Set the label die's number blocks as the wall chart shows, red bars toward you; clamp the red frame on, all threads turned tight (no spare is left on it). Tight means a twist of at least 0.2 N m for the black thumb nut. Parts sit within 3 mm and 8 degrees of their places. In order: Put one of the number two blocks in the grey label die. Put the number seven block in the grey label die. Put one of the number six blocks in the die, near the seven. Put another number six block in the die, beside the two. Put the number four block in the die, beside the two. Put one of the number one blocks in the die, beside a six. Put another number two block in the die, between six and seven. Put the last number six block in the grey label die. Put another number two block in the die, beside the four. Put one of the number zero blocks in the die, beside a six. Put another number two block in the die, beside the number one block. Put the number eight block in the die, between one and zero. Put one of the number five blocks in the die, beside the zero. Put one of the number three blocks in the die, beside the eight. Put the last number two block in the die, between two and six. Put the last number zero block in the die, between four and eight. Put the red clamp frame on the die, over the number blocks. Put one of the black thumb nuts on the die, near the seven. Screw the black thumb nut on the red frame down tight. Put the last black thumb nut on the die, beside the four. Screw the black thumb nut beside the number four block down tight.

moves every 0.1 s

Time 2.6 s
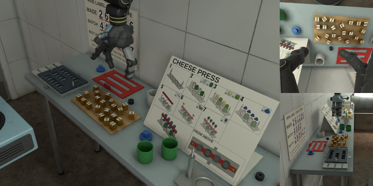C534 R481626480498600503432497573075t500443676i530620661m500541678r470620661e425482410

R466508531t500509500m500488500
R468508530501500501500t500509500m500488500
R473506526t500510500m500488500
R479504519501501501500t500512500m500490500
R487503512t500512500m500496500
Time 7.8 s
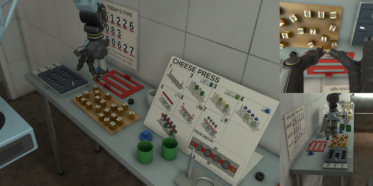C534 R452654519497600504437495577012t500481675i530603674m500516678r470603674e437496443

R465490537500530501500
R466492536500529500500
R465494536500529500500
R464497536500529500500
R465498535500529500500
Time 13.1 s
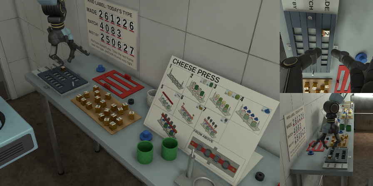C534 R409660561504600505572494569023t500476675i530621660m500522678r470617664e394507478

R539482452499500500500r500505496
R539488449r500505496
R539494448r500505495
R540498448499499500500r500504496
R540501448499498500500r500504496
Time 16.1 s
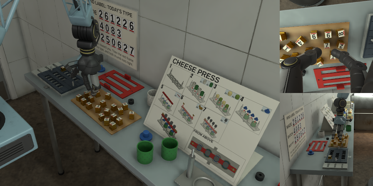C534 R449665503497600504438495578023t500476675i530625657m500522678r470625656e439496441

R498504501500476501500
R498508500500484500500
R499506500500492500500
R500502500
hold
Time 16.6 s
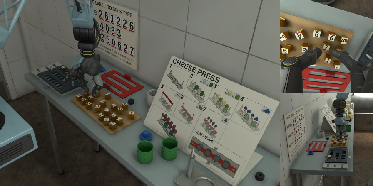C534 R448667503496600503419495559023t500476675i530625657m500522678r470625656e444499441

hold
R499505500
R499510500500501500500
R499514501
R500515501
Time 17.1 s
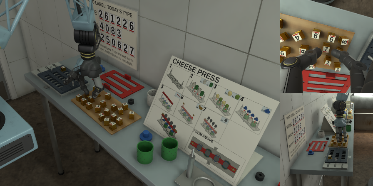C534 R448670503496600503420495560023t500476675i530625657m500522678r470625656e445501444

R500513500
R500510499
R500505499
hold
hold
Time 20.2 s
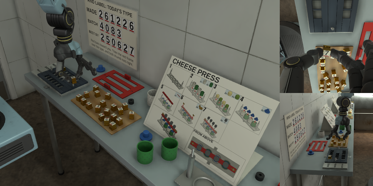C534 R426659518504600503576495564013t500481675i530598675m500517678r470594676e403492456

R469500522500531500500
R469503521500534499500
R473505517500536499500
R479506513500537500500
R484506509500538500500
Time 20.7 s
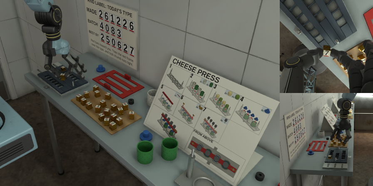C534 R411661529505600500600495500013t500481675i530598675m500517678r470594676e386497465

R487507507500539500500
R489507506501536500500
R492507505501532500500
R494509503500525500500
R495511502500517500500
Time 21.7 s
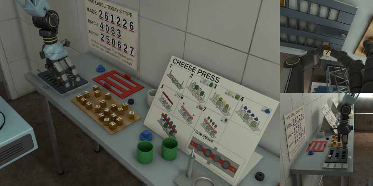C534 R406667531505600497581494442013t500481675i530598675m500517678r470594676e374503473

R501505500500503500500
R501509500500505500500
R501511500
R500510500
R500508500
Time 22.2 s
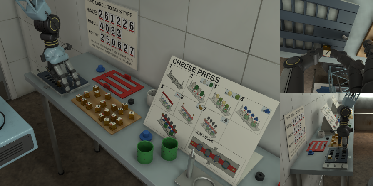C534 R406672531505600497579494438013t500481675i530598675m500517678r470594676e374506476

R500506500
R500504499
hold
hold
hold
Rt500510496m500484493
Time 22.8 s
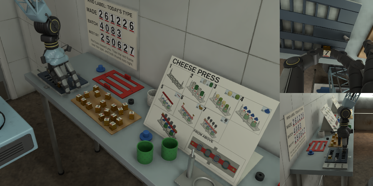C534 R406673531505600497579494438013t500481675i530598675m500517678r470594676e374507477

Rt500501500m500499500
Rt500499500m500501500
hold
Rt500499499m500500499
hold
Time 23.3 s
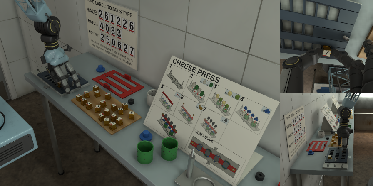C534 R406673531505600497579494438018t500479676i530598675m500520678r470594676e374507477

Rt500497500m500502500
Rm500502500
R501494500t500498500
R503483499500501501500i500505497r500506497
R511474495500504501500i500515491r500518491
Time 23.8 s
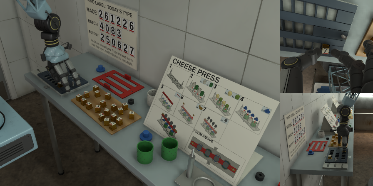C534 R407669531504600497578495438022t500477675i530600674m500522678r470597675e374505475

R524473490500508500500i500516490r500520489
R538475484500512500500i500516489r500518488
R550477479500514500500i500513490r500512491
R558480474499515500500i500510492r500510492
R559485471499513500500r500507494
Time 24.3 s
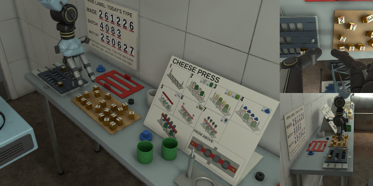C534 R427657522503600496564495423022t500476675i530621660m500522678r470620661e382498466

R558490470499511500500i500503497r500504496
R559493468500509500500
R559496466500508500500
R559499466500507499500i500501499
R559504467499506499500r500501500
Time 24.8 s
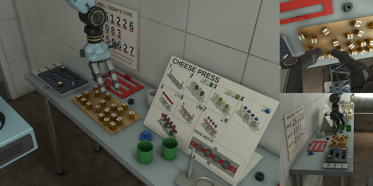C534 R461654503502600496549495413022t500476675i530624657m500522678r470624657e398496463

R558509469499506499500
R555516472500506500500
R548522477500505500500
R536524483500503499500
R521522491500502499500
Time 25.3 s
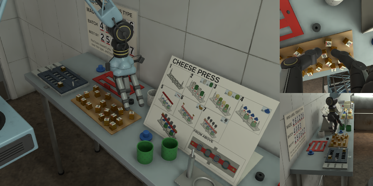C534 R484663492501600495542495410022t500476675i530624657m500522678r470625657e417503467

R509515496
R503507499
hold
hold
hold
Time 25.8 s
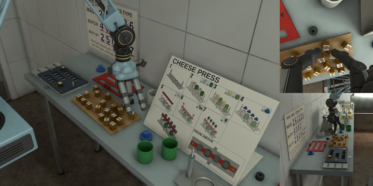C534 R487667490502600495541495409022t500476675i530624657m500522678r470625657e421505469

R500504499
R499509499
R499514499
R500516499
R500514499
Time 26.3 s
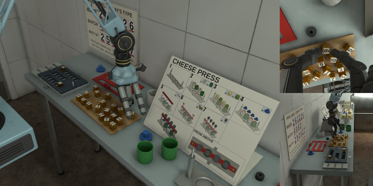C534 R486673490502600495541495409022t500476675i530624657m500522678r470625657e423508471

R500510500
R500505500
hold
hold
Rt500501500m500499500
Rt500504500m500495500
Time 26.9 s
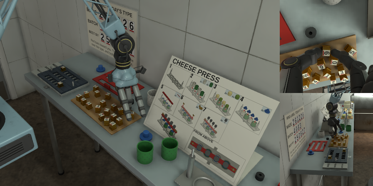C534 R486675490502600495542495409021t500477675i530624657m500521678r470625657e425509472

hold
R500500500t500504500m500495500
Rt500499500m500499500
Rt500509497i500497503m500485494r500498502
Rt500519492i500494505m500470485r500494505
Rt500526488i500493506m500463479r500492507
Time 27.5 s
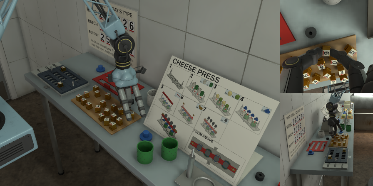C534 R486675490502600495541495409013t500480675i530622659m500516677r470623659e425509472

R500498500i500492506r500492506
R499487500i500492506m500464480r500492506
R496475502500499500500i500492506r500492506
R486467508500494500500i500492505r500492505
R473466515500489500500i500492505r500492505
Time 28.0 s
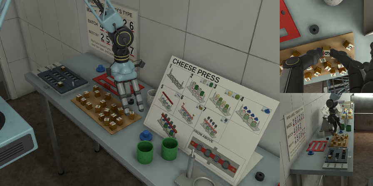C534 R484666491502600496544495411012t500481675i530610668m500516677r470611668e419504468

R460468523500482500500i500492505m500464481r500493504
R450472528500476500500i500492505r500492504
R445478532499471500500i500492505r500493504
R443483532499468500500i500494503r500493503
R443489533500465501500r500494503
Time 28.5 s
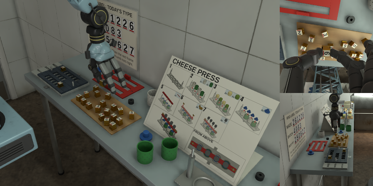C534 R462654504504600497575494434012t500481675i530600674m500516677r470600674e401494460

R442493533500462501500
R442497533500461501500t500523489i500497501r500497501
R440499533500460500500
R440502531500460501500
R440505530500461501500
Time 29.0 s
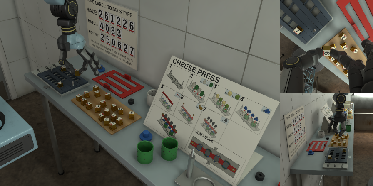C534 R428651524506600500600494505012t500481675i530595676m500516677r470594676e392492458

R441510530500461501500
R443515529501462501500
R450523527501467501500
R461528523501473501500
R475527516500482501500
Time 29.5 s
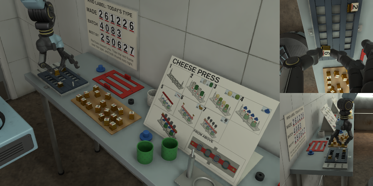C534 R402659537505600503580494560012t500481675i530595676m500516677r470594676e387499468

R488522508500491501500
R497512502501497501500
hold
hold
hold
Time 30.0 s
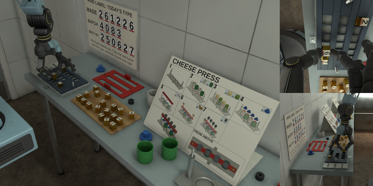C534 R397667540504600504572495570012t500481675i530595676m500516677r470594676e388502473

R500500500
hold
R500503500
R501507500500501500500
R501511500
R500511500
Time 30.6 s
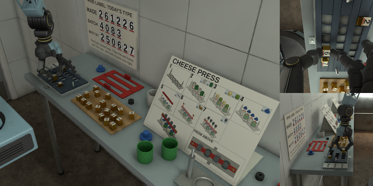C534 R397669540504600504572495569012t500481675i530595676m500516677r470594676e388504474

R500510500
R500508500
R500505499
hold
hold
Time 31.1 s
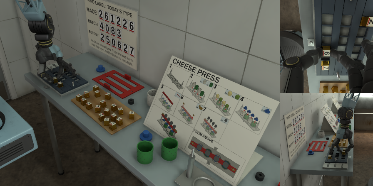C534 R397673540504600504572495569012t500481675i530595676m500516677r470594676e388506477

hold
Rt500518493m500472487
Rt500506498m500490497
Rt500499500m500500501
Rm500501500
hold
Rt500499500m500500499
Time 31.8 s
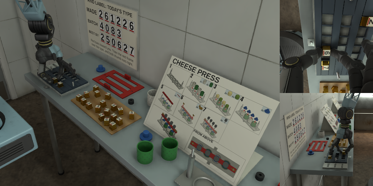C534 R397673540504600504572495569017t500479675i530595676m500519678r470594676e388506477

Rt500498500m500500499
Rt500498499m500500499
hold
hold
R501498500t500501500
R501489500
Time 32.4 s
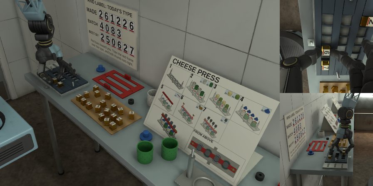C534 R397673540504600504572495569019t500477674i530595676m500519677r470594676e388506477

R503478498500498500500i500504498m500501500r500504498
R511471491500491500500i500507497r500507497
R520470485500484500500t500499501i500516491m500502501r500516492
R530474480500479500500i500517490r500517490
R535480476499475500500t500498501i500516489m500502501r500516490
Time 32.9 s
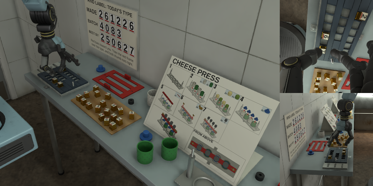C534 R405660535503600505557494582020t500477675i530608669m500521678r470608669e394496464

R538486475499474500500i500514490r500515489
R538490476499475501500i500511492m500501500r500511491
R537493476500475501500r500507494
R536496476500476500500i500503497
R536498475500476500500
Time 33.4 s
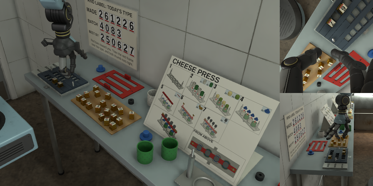C534 R424655522501600506514494599022t500476676i530623659m500522678r470624658e411491452

R535498476499476500500i500503497r500501499
R535499475499476500500i500503497
R535500475500476500500
R534502475500475500500
R536505474499474500500
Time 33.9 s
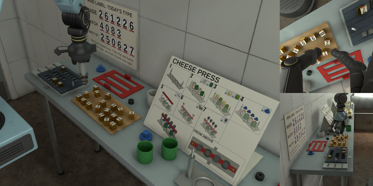C534 R443654509499600506470494595022t500476676i530621660m500522678r470624657e425490441

R536509473499473500500i500503497
R536513474500473500500
R534519476500475500500
R528522481500479500500i500503497
R517522489500486500500
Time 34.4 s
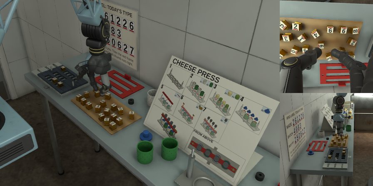C534 R460662496496600504431495572022t500476676i530619662m500522678r470625657e442495435

R508516494500494500500i500503497
R502508498500498500500i500503497
R501502499i500506494
hold
hold
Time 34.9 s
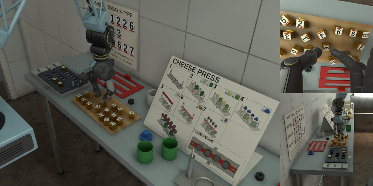C534 R462667495496600504426494567022t500476676i530618663m500522678r470625657e447498436

R500504501
R501509501
R501514500
R500516500
R499514500
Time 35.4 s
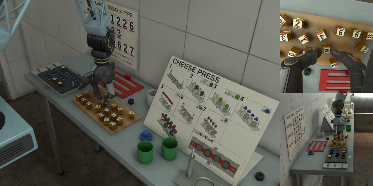C534 R462671495496600504426494568022t500476676i530619662m500522678r470625657e449501440

R500510500
R500505500
hold
hold
hold
Rt500503500m500496500
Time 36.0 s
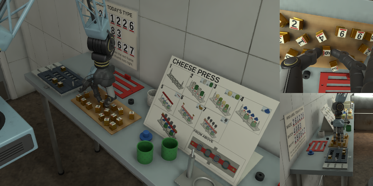C534 R462675495496600504426494568022t500476676i530619662m500522678r470625657e450503442

Rt500505500m500495500
Rm500495500
Rt500505500m500499500
Rt500504499m500492497r500499501
Rt500513494i500502498m500477490r500495505
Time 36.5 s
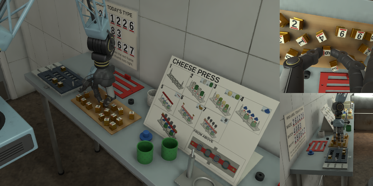C534 R462675495496600504426494568015t500480676i530619662m500519678r470624657e450503442

Rt500521490i500498501m500465482r500493506
Ri500495504r500493506
R499494500500501500500i500495504r500492506
R499483501i500497502m500467484r500492506
R495474506500504499500i500497502m500468484r500492506
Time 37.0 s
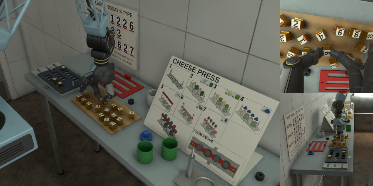C534 R462670495496600504427495568012t500481675i530610669m500517678r470613666e448501440

R489472514500510500500r500492505
R481474524500518500500i500497502r500492505
R474477534500524500500i500497502r500493504
R468480539499528500500r500493504
R467482541499528500500
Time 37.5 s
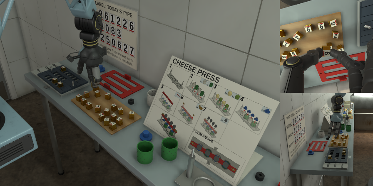C534 R451659509498600505454495589012t500481675i530607671m500517678r470603673e433494443

R468485539500527500500m500469485r500495502
R468487538501526500500
R467490538500526500500r500497501
R466493539500526500500r500496502
R465497541500526500500
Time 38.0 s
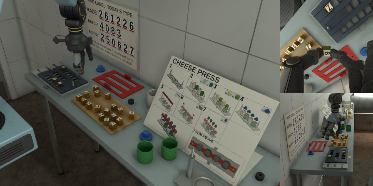C534 R433653532500600505506495600012t500481675i530606671m500517678r470596676e417494454

R464500542501526500500
R463503544501526500500
R463506546501527500500
R463511546500528500500
R464516544500528499500
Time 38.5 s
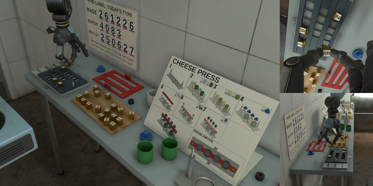C534 R414656555502600504553496585012t500481675i530606671m500517678r470594677e402502471

R469521538501525499500
R476524529501519500500
R487523516501512500500
R495518507
R498509501501501500500
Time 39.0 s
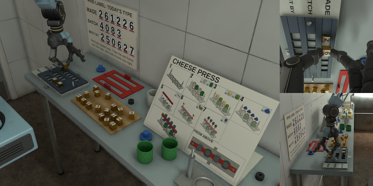C534 R405666566504600503572495569012t500481675i530606671m500517678r470594677e392513484

hold
R501500499501500500500
hold
hold
R501504500500501500500
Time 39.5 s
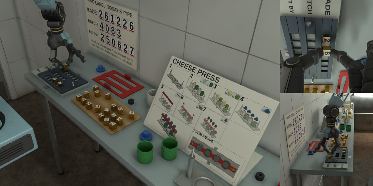C534 R405667566504600504572494569012t500481675i530606671m500517678r470594677e392513485

R501508500
R501511500
R500511500
R500509500
R500507500
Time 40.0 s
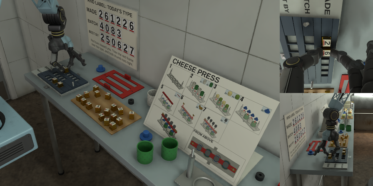C534 R405673566504600504573495568012t500481675i530606671m500517678r470594677e392516487

hold
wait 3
Rt500515494m500476489
Rt500505498m500491497
Rt500499500m500500501
Rm500501500
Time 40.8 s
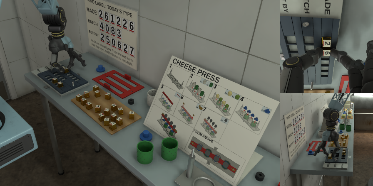C534 R405673566504600504573495568016t500480675i530606671m500519679r470594677e392516488

Rt500499500
Rm500500499
Rt500498500m500502499
Rt500498499
Rt500498499
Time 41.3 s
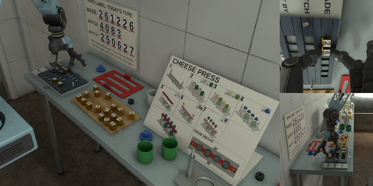C534 R405673566504600504573495568020t500478675i530606671m500521678r470594677e392516488

Rt500499500
R500498500i500506496r500510495
R501489499t500499501i500510493r500517491
R503479495r500523486
R510473486500498500500i500507495r500519487
R517473475500496500500i500506495r500512491
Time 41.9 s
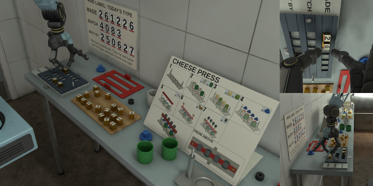C534 R407666563504600504572494569022t500476676i530616665m500521678r470616664e393511483

R525475463499494500500i500505496m500501500r500508493
R529477455499494500500i500505496
R533482450499494500500i500505496r500503497
R534487447499494500500i500505495
R534492446499494501500i500504496
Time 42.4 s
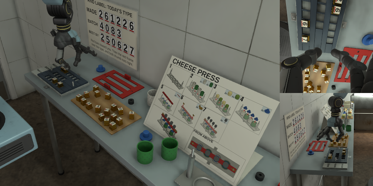C534 R422655540504600505564494577023t500476676i530621660m500522678r470624657e401497465

R533495446499494501500i500504496
R534498446499494500500
R534499446500494500500
R534501446499492500500
R535503447499490500500
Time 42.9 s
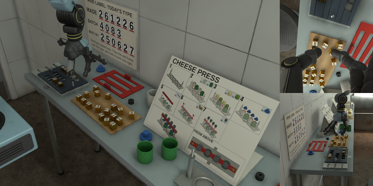C534 R437654515503600505556494583023t500476676i530621661m500522678r470624657e412490448

R534508451499488500500
R532512454499486500500e520499486
R529516460500484500500e521503492
R525520465500483500500
R519521474499486500500
